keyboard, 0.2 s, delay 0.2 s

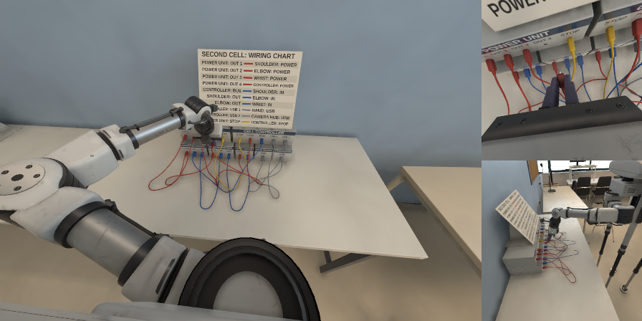R -122 473 517, 4 93 36, 100 -1 -9, 12. Base. Head 5 49. Camera 625, 0 75 66, 100 0 0

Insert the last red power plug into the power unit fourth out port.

> a3 f6 w14 x12
